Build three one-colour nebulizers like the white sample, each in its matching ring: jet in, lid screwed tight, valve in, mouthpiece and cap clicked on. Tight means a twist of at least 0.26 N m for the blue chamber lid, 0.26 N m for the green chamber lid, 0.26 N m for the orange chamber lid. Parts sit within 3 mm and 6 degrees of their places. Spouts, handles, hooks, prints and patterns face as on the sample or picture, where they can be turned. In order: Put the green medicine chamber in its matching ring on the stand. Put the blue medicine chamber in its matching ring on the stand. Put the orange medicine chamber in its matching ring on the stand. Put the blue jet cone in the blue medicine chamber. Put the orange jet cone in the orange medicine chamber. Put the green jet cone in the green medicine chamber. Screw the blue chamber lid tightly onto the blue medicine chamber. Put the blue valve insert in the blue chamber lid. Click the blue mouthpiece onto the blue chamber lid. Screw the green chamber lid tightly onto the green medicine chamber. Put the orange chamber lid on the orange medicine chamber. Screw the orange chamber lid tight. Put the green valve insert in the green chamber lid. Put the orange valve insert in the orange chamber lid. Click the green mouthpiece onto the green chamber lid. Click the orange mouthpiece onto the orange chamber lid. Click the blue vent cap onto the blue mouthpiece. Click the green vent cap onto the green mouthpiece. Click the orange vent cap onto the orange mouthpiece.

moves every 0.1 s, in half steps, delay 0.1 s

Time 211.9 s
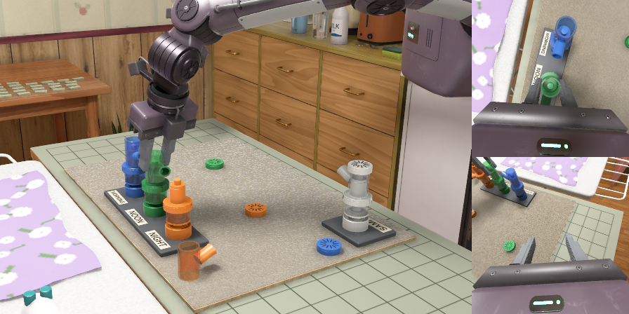C520 R461585608463570439414500551058e554524684 L465597515478594526577500564033e555512484

L508538495496500496500
hold
hold
L506528494498500496500
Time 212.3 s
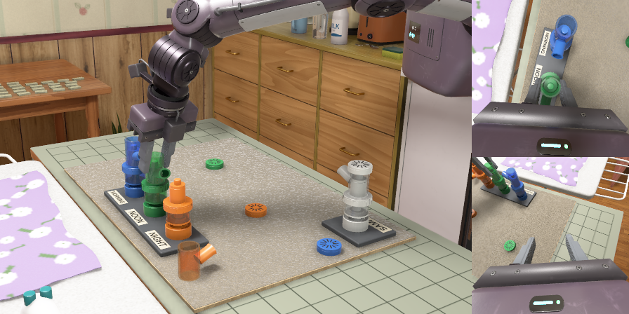C520 R461584608463570439414500551058e554524683 L465597515478594526577500564033e554512485

L506518496498500498500
L506510498
L506502498500500500514
L506500498
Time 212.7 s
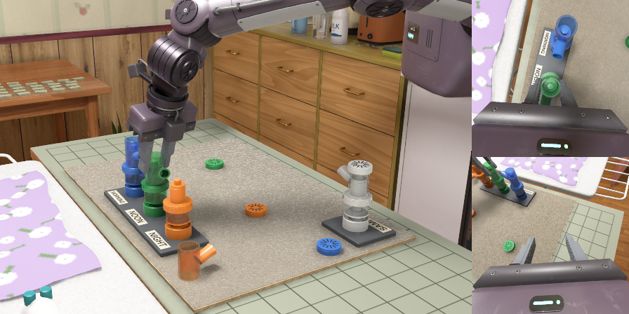C520 R460585608464571439414500551058e554524683 L465597515478594526577500564033e554512485

hold
hold
hold
hold
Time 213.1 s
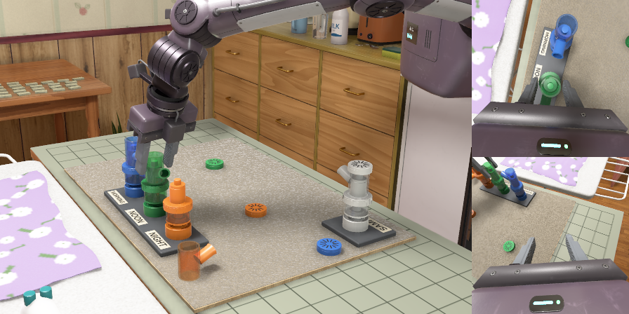C520 R460585608464571439414500551058e554524684 L465597515478594527577500564047e555512484

L504496498
L502490498
L502482498
L504470496500498500500
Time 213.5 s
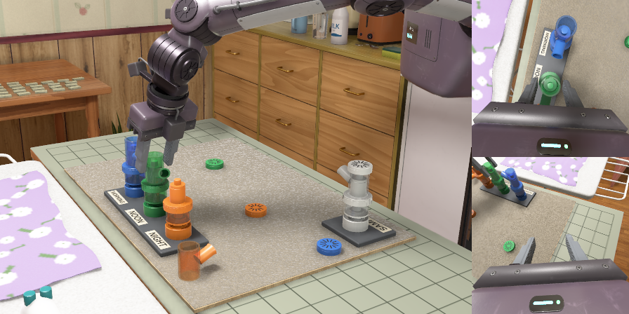C520 R460585608464571439414500551058e554524684 L465596515478594527577500564047e555511484

L507460492500494500500
L512460475498478500500
L517470453496460498504
L525486430496442494500
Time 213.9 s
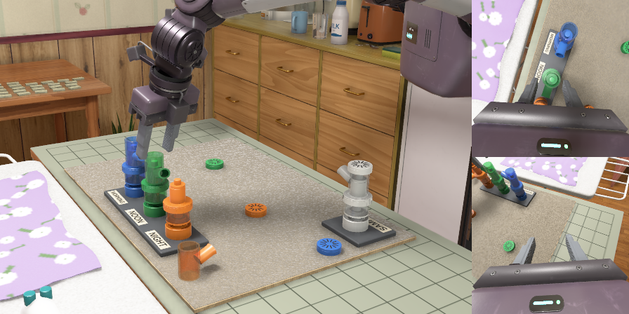C520 R460585608464570439414500551058e554524684 L466588511476594523569500573047e557507482

L530500412497428492500
L533508404497422492500e520502471
L535510404497420492500
L537516406499418492500
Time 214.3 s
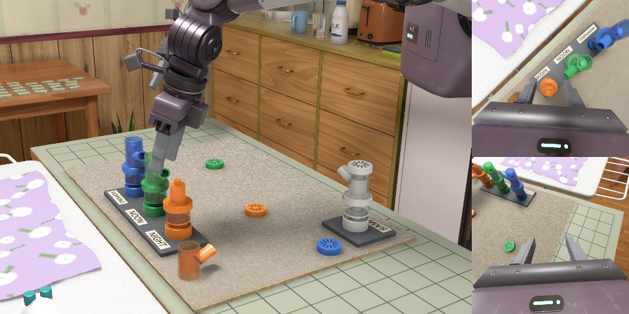C520 R460585608464571439414500551058e554524684 L473589492473596506521500598051e563506473

L537524408501418492500
L537538410501420490500
L536548414503426490500
L531548432502440494500
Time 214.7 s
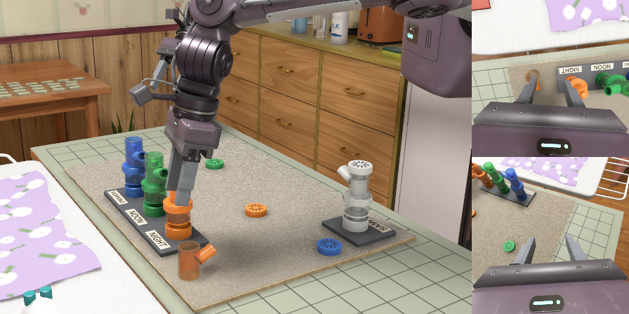C520 R460585608464571439414500551058e554524684 L480595472481598492461500592051e566510468

L524542452502454496500
L514528473500474498500
L507516490500490500500
L504506498
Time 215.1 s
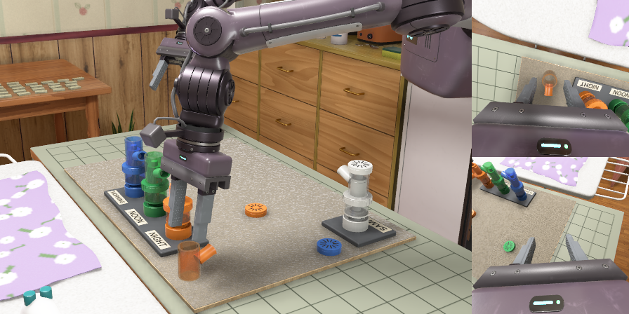C520 R460585608464571439414500551058e554524684 L484603463486598489436500577051e566516467

hold
hold
L504504500
L504514500500502500500
L504526500
